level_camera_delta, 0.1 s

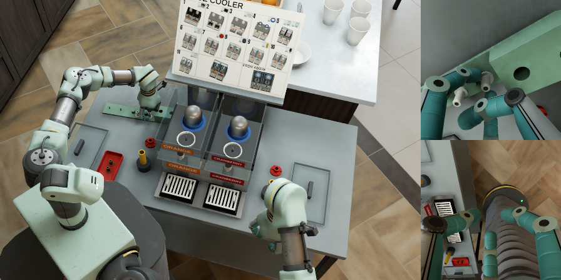R 203 1106 413, 0 100 0, -75 0 -67, 31, tips 0 -23 147, 20 12 147, -21 12 147. L -190 1479 1088, 0 100 0, 99 0 -17, 33, tips 0 -28 101, 20 -11 147, -19 -11 146. Base. Camera 1512, 3 84 54, 100 -4 0

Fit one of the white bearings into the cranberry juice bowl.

R500500500500500500499i500499500m501500500 L500500500500500500499t500500501i498501500m502501500 B500500500
